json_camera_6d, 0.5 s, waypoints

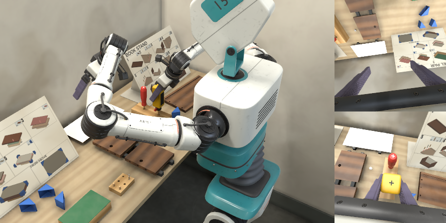R -52 -71 1745, -42 53 73, 55 -49 67, 42. L -287 -91 1417, -48 47 74, -55 49 -67, 128. Base. Camera 1947, 0 -81 -59
{"right": {"position": [-0.052, -0.071, 1.745], "rotation": [-0.720, -0.689, 0.088, 0.553, -0.491, 0.673], "gripper": 0.042}, "left": {"position": [-0.287, -0.091, 1.417], "rotation": [0.682, 0.731, -0.028, -0.553, 0.491, -0.673], "gripper": 0.128}, "base": [0.000, 0.000, 0.000]}

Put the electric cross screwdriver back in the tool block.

{"right": {"position": [-0.052, -0.068, 1.747], "rotation": [-0.716, -0.693, 0.085, 0.553, -0.488, 0.675], "gripper": 0.070}, "left": {"position": [-0.288, -0.091, 1.417], "rotation": [0.682, 0.730, -0.028, -0.553, 0.491, -0.673], "gripper": 0.128}, "base": [0.000, 0.000, 0.000]}
